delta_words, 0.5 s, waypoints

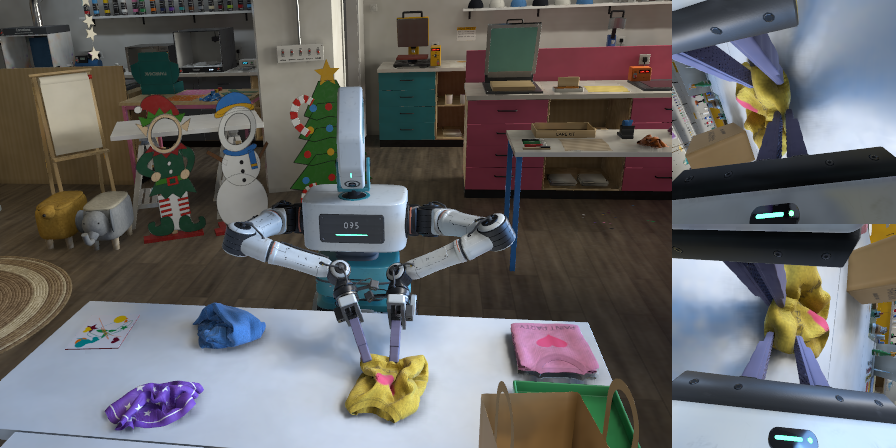R 44 922 1414, 26 66 -71, -12 -71 -70, 36. L 116 934 1423, -13 58 -81, 10 82 57, 7. Base. Camera 1725, -1 35 94, 100 4 0

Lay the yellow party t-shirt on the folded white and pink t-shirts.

R right 0 tipaway 0 close 7 L right 0 close 1 B500500500
